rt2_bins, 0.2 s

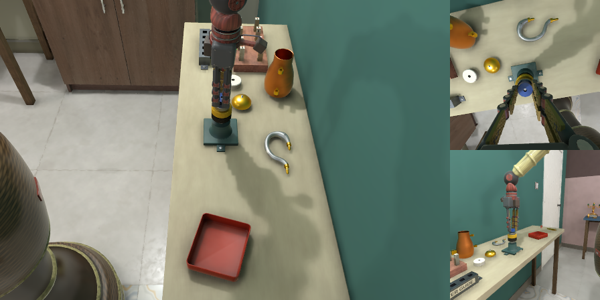R 700 1 148, 0 1 -100, -54 -84 -1, 33. Camera 374 -631 799, 30 55 -78, 90 -43 4

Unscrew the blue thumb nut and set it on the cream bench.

0 128 128 128 128 128 170 207
